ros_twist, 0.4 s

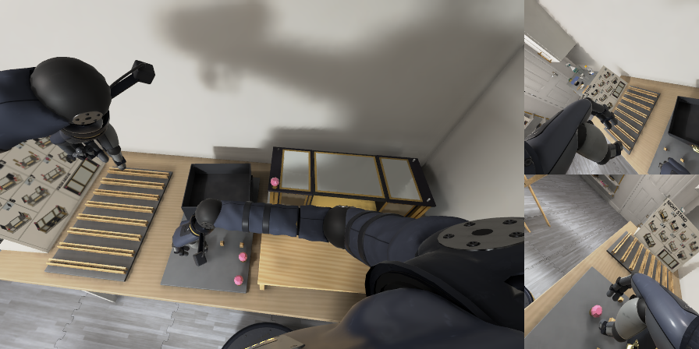R 445 42 112, -5 -10 -99, 43 90 -11, 42, tips 15 18 124, 24 75 125, 6 75 125, -10 40 66, -21 39 60. L 530 101 475, 0 0 -100, -87 -50 0, 29, tips 15 -25 124, 24 -68 125, 7 -69 125, -10 -40 66, -21 -39 60. Base. Head -25 52. Camera 118 -32 827, 56 -26 -79, -43 -90 0

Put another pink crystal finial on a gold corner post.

right_twist: {linear: {x: -0.002, y: 0.001, z: -0.038}, angular: {x: 0.00, y: 0.00, z: 0.00}}
right_gripper: {position: 0.042}
right_thumb: {thumb_x: 0.000, thumb_y: 0.000, thumb_z: 0.000}
right_index: {index_x: 0.000, index_y: 0.000, index_z: 0.000}
right_middle: {middle_x: 0.000, middle_y: 0.000, middle_z: 0.000}
right_ring: {ring_x: 0.000, ring_y: 0.000, ring_z: 0.000}
right_little: {little_x: 0.000, little_y: 0.000, little_z: 0.000}
left_twist: {linear: {x: 0.000, y: 0.000, z: 0.000}, angular: {x: 0.00, y: 0.00, z: 0.00}}
left_gripper: {position: 0.029}
left_thumb: {thumb_x: 0.000, thumb_y: 0.000, thumb_z: 0.000}
left_index: {index_x: 0.000, index_y: 0.000, index_z: 0.000}
left_middle: {middle_x: 0.000, middle_y: 0.000, middle_z: 0.000}
left_ring: {ring_x: 0.000, ring_y: 0.000, ring_z: 0.000}
left_little: {little_x: 0.000, little_y: 0.000, little_z: 0.000}
cmd_vel: {linear: {x: 0.000, y: 0.000}, angular: {z: 0.000}}
head: {pan: 0.00, tilt: 0.00}
